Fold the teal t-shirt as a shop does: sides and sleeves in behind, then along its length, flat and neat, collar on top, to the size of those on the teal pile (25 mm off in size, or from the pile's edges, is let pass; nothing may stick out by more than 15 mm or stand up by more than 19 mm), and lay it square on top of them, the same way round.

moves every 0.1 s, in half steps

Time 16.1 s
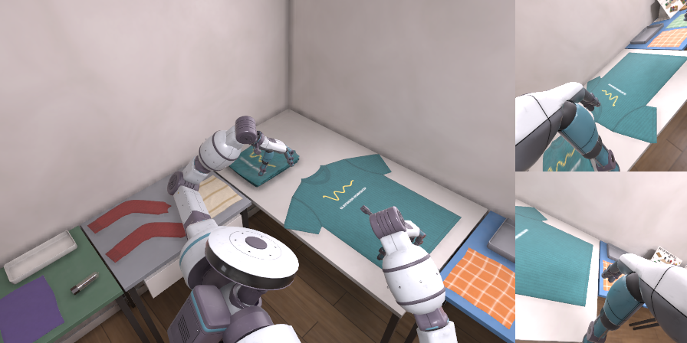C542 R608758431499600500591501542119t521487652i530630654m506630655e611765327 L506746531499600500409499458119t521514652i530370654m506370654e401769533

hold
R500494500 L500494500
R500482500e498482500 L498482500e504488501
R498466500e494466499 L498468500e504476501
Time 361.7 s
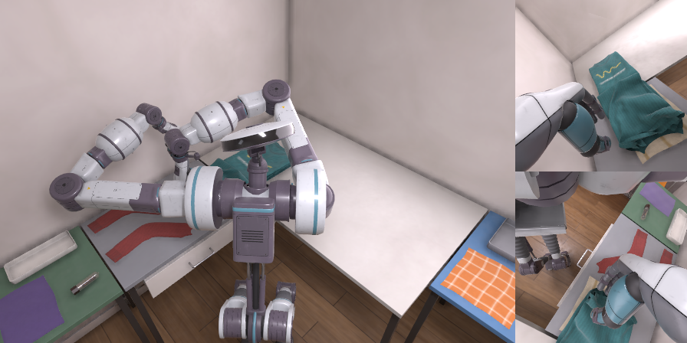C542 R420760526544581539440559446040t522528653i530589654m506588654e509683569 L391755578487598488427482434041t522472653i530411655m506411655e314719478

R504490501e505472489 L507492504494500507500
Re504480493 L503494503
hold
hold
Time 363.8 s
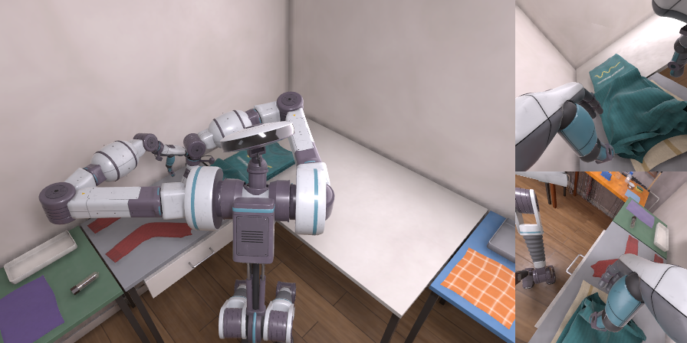C542 R419781533525594522430533437058t521519653i530597654m506597654e525704579 L390781574502600502425502433072t521488653i530396655m506396655e315713459

R501542511491500510500e527588515 L498550493508500492500
R501544511491500510500e529598515 L496552493508500492500e502502484
R501544511492500508500e529598509 L497552495508500492500
R502540509494500509500e526590504 L497548495506500493500
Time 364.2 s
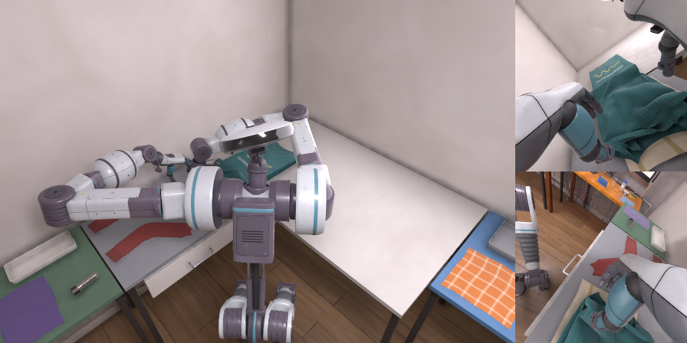C542 R419789535519597517428525436058t521519653i530597654m506597654e531722581 L389790573507600506426510434072t521488653i530396655m506396655e316713455

R500534506494500507500e520572501 L499540498505500495500
R501532504495500505500e516550500 L499534496505500495500
R501524504497500505500e513528499 L499526498
R501518502e510516500 L499522498503500497500
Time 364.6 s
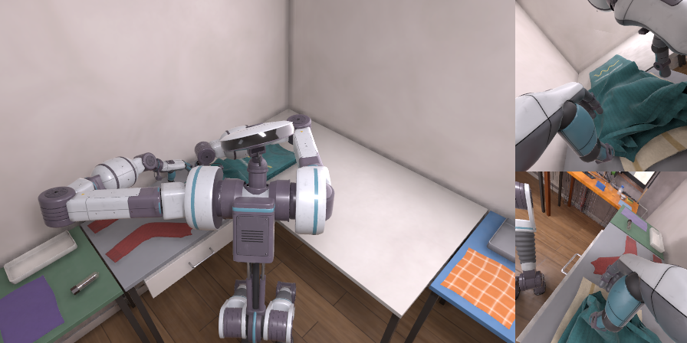C542 R419797536515598512427519434058t521519653i530597654m506597654e535734581 L389799572511599511426516434072t521488653i530396655m506396655e316713455

R501512502499500504500e506512500 L500516500
R500506502
L500502500
hold
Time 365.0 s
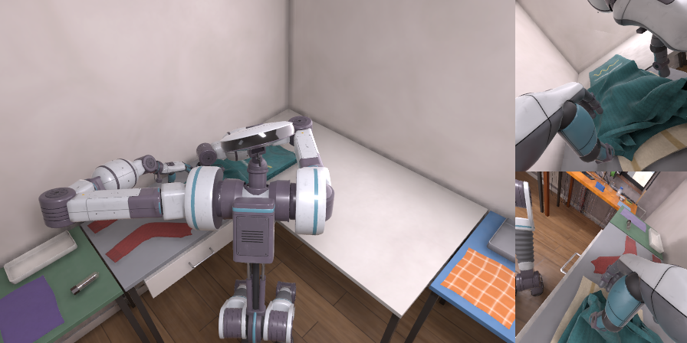C542 R419798536513598512427517434058t521519653i530597654m506597654e536735581 L389801572513599511426517434072t521488653i530396655m506396655e316714455

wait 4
L502498500
hold
hold
hold
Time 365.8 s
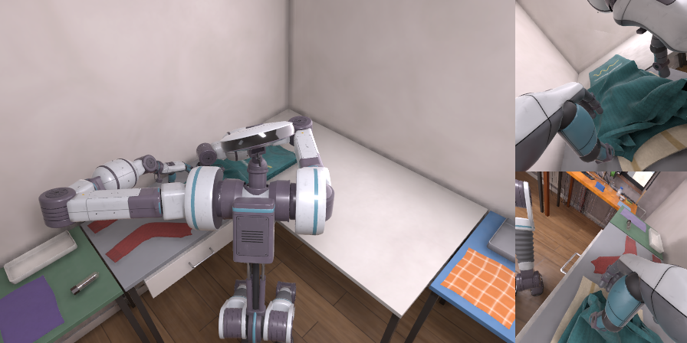C542 R419798536513598512427517434058t521519653i530597654m506597654e536735581 L390801572512599511426517434072t521488653i530396655m506396655e316714455

R500506500e499516498 L500504500
R500512498e499528498 L500510500
R500518498e499540496 L500518500
R500524500e500546494 L500522500
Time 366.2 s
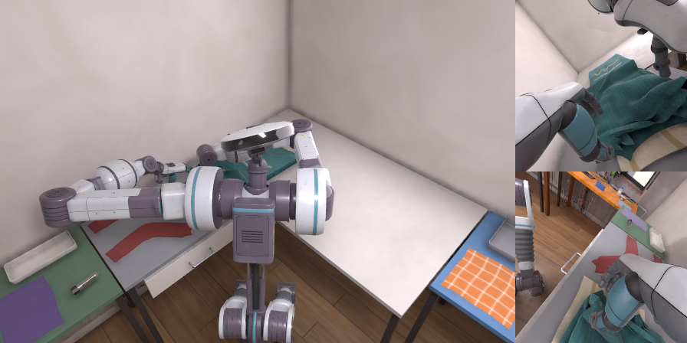C542 R419801536513598512427517434058t521519653i530597654m506597654e536740581 L390803572513599511426517434072t521488653i530396655m506396655e315714456

R498528500e499532496 L500526500
R500532498e499526496 L500528498
R499530498e499530496 L500526498
R500528498e500536494 L500524498
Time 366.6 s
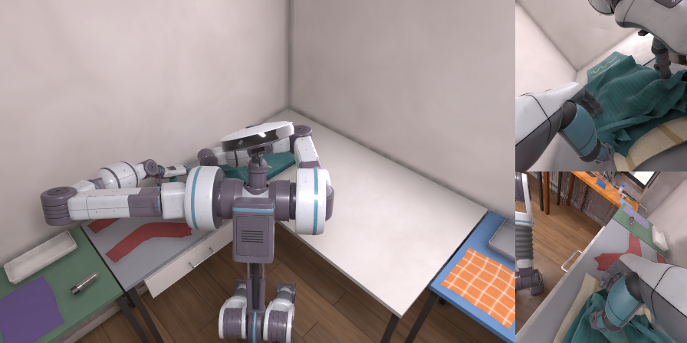C542 R419807536513598511426517434058t521519653i530597654m506597654e536747580 L390808572513599511426517434072t521488653i530396655m506396655e315715458

R500522498e500540492 L500520500
R500514498e500536492 L500512502
Re500524494 L500506500
R500502500
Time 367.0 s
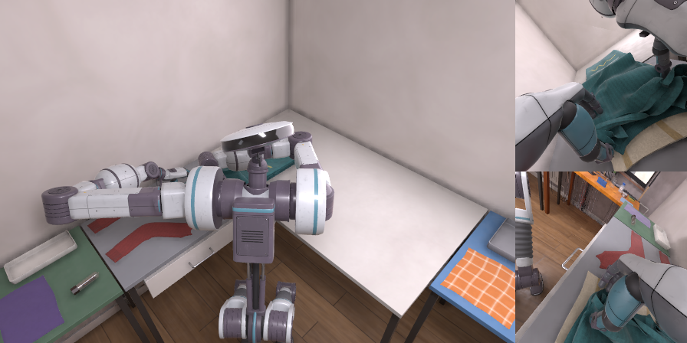C542 R419810535513598511427517434058t521519653i530597654m506597654e537755578 L390811572513599511426517434072t521488653i530396655m506396655e315716459

hold
hold
hold
R500504500498500501500 L500502500
R500506500 L500506500498500501500
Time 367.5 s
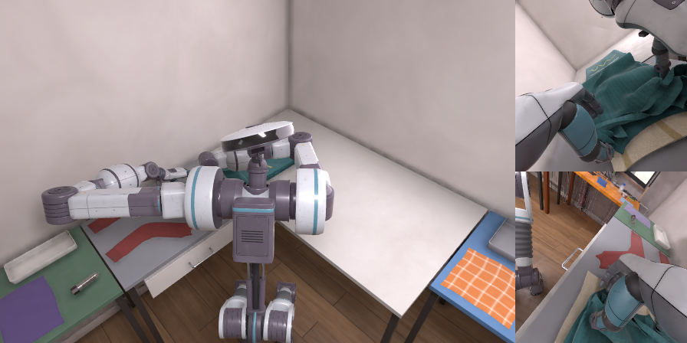C542 R419810535513599511426517434058t521519653i530597654m506597654e537755578 L390811572513599511426517434072t521488653i530396655m506396655e315715459

R500508500497500503500 L501508502497500503500
R500508500497500503500 L501508502497500503500
L500506500497500503500
hold
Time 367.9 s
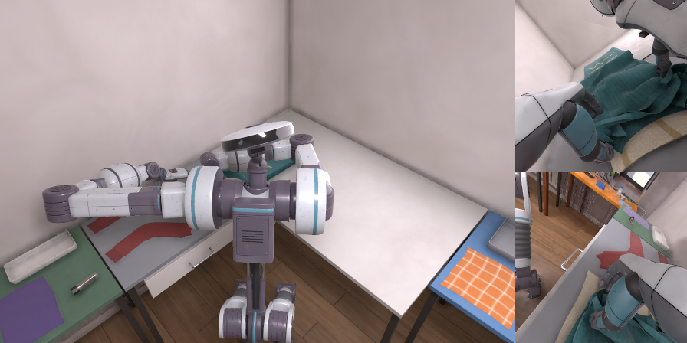C542 R419812535511599509426514434058t521519653i530597654m506597654e538757578 L390813572510599509426514434072t521488653i530396655m506396655e315715461

hold
Rm500501500
hold
hold
R500504500m500501501 L500506500
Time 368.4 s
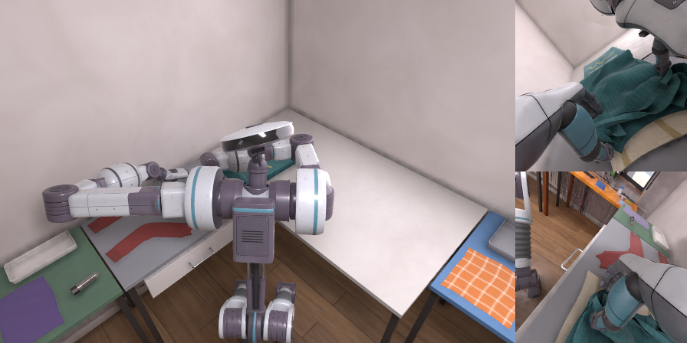C542 R419812535511599509426514434058t521519653i530597654m506597654e538757578 L390813572510599509426514434072t521488653i530396655m506396655e315715461

L500508500i501500500
hold
Rm500502501
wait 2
R501504502t500503500i500497500m500497500 Lt500497500i499503500m500503500
Rt500505500i500495500m500495500 L501504502t500495500i499505500m500505500
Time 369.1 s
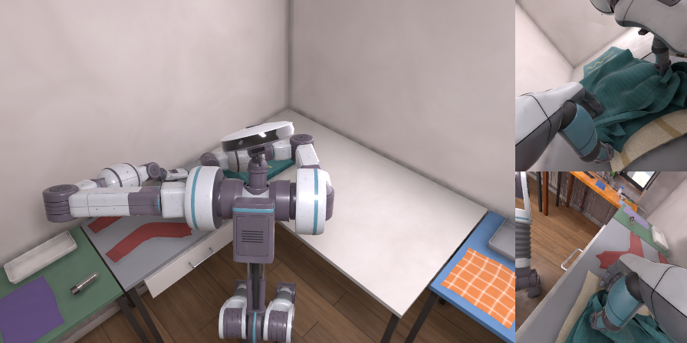C542 R419812535511599509426514434057t521519653i530596654m506596655e538757578 L390813572510599509426514434072t521488653i530396655m506396654e315715462

R501504502t500505500m500495500 Li500505500m500505500
R501504502t500505500i500495500m500495500 L501504502t500496500i500505500m500505500
R503504503t500504500i500495500m500495500 L501504502t500496500i500505500m500505500
Rt500504500i500495500m500495500 Lt500496500i500505500m500505500
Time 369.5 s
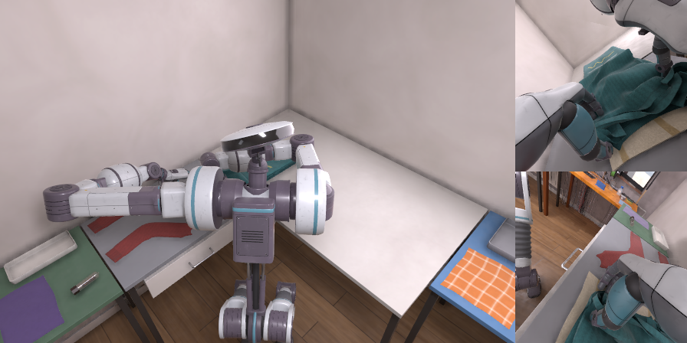C542 R420812536511599509426514434046t521523653i530590655m506590654e539757578 L390814572510599509426514434061t521483653i530403655m506401655e315716462

R501504502t500505500i500495500m500495500 L501504502t500496500i500505500m500505500
R501504502t500505500i500495500m500495500 Lt500496500i500505500m500505500
Rt500505500i500495500m500495500 Lt500496500i500505500m500505500
R501504502t500506500i500495500m500495500 L500504500t500496500i500505500m500505500
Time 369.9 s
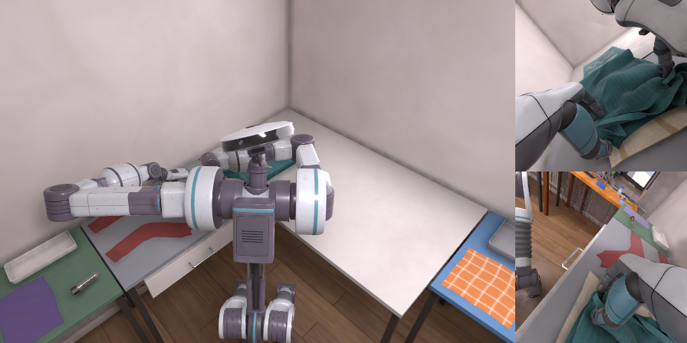C542 R420812536511599509426514434037t521527654i530584655m506584654e539757578 L391814573510599509426514434052t522480653i530409655m506406655e315716463

R501504502t500506500i500495500m500495500 L501504502t500496500i500505500m500505500
R503504503t500507500i500495500m500495500 L501504502t500495500i500506500m500505500
Rt500507499i500495500m500495500 Lt500495500i500506500m500506500
R503502503t501508499i500495500m500494500 L500504500t499495500i500506500m500506500
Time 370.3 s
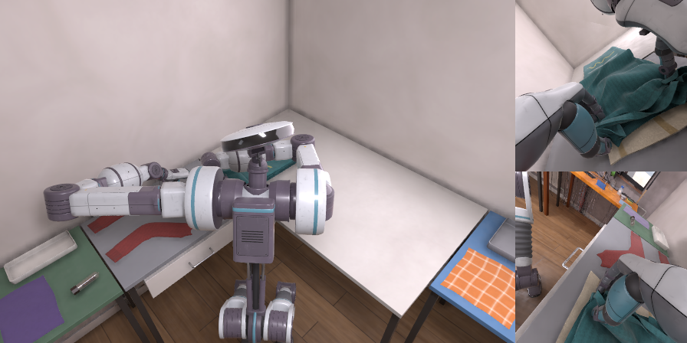C542 R420812536511599510426514434028t521531654i530579655m506580655e539757578 L391814573510599509426514434044t522476653i530414655m506410655e314716463

Rt501508500i500494500m500494500 L500504500t499495500i500506500m500506500
R501504502i500494500m500494500 L501504502t500495500i500506500m500506500
R501504502t500506500i500494500m500494500 Lt500494500i500507500m500506500
Rt500508499i500493499m500494499 Lt500494500i500507500m500506500
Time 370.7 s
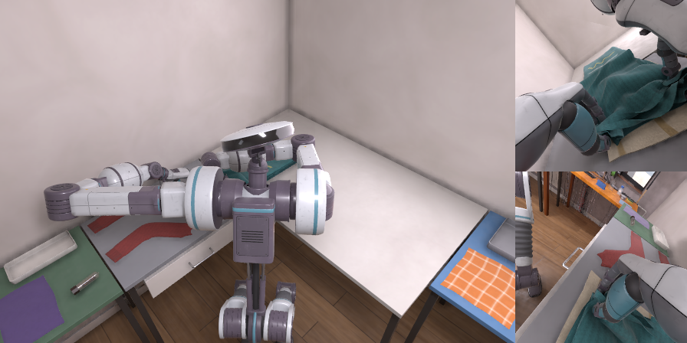C542 R421812537511599510426515434015t521537654i530572655m506573655e540757578 L392814574510599510426514434031t522470654i530422655m506416655e314716464

R501504502t500509499i500493499m500494499 L500504500t500494499i500508499m500506499
R501504504t500503499i500493499m500494499 Lt500494499i500508499m500507499
Ri500494500m500494500 Lt499494499i500507499m500506499
R501504502i500493499m500495500 Lt499495500i500506500m500505500
